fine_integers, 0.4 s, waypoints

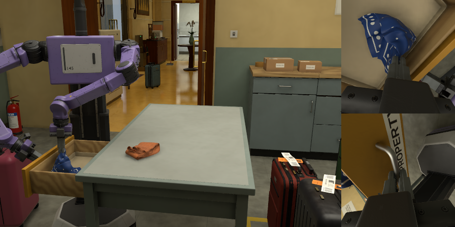R 320 -194 49, -1 77 -63, -20 -62 -76, 10. L 390 -91 129, 0 -7 -100, 9 -99 7, 2. Base. Camera 1878 194 682, -96 15 -26, 15 99 0
32049,-19382,4883,-22478,2264,1159,979,39020,-9051,12881,30661,1328,24,193,0,0,0

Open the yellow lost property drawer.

31629,-19947,4293,-22653,2323,1277,7,40973,-7156,9241,30793,-2462,-74,0,1,-5,5
